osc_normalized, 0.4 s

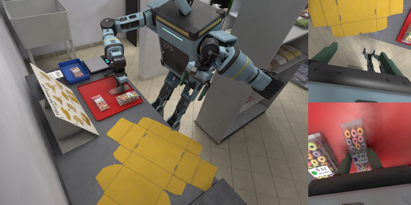R 445 -95 882, 0 1 -100, -7 -100 -1, 42. L 337 356 1156, 21 -1 -98, -1 -100 1, 110. Base. Camera 916 718 1734, -48 -50 -72, -77 63 9

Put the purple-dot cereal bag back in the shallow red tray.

[-0.003, 0.001, -0.005, -0.012, -0.005, -0.002, -0.36, 0.000, 0.000, 0.000, 0.000, 0.000, 0.000, -1.00, 0.000, 0.000, 0.000]
